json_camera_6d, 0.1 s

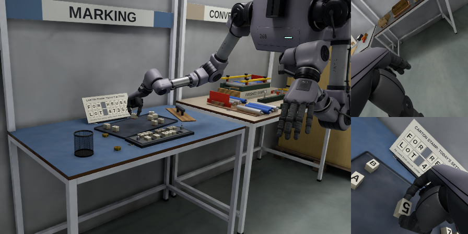R -209 -20 1653, -5 96 26, -81 -20 55, 13, tips 14 26 124, 22 65 125, 5 44 63, -12 42 56, -27 39 52. L 310 31 876, -5 97 26, 53 -19 83, 96, tips 15 12 123, 26 -105 124, 5 -106 125, -16 -106 122, -40 -102 103. Base. Camera 501, 5 -96 -26
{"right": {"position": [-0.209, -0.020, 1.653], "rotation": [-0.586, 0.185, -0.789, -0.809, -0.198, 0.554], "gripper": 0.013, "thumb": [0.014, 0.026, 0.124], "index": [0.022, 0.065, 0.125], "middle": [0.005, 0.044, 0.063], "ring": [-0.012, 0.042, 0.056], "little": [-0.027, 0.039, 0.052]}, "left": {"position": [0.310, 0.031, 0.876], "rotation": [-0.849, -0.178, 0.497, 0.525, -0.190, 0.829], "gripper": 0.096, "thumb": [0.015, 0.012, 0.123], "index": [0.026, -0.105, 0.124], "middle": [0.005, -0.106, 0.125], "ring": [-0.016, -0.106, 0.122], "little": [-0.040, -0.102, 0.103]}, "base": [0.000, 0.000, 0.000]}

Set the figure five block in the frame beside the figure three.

{"right": {"position": [-0.183, -0.013, 1.633], "rotation": [-0.179, 0.247, -0.952, -0.983, -0.094, 0.160], "gripper": 0.000, "thumb": [0.017, 0.039, 0.121], "index": [0.021, 0.053, 0.121], "middle": [0.005, 0.044, 0.063], "ring": [-0.012, 0.043, 0.056], "little": [-0.027, 0.039, 0.052]}, "left": {"position": [0.309, 0.031, 0.876], "rotation": [-0.849, -0.178, 0.497, 0.525, -0.189, 0.830], "gripper": 0.096, "thumb": [0.015, 0.012, 0.123], "index": [0.026, -0.105, 0.124], "middle": [0.005, -0.106, 0.125], "ring": [-0.016, -0.106, 0.122], "little": [-0.040, -0.102, 0.103]}, "base": [0.000, 0.000, 0.000]}
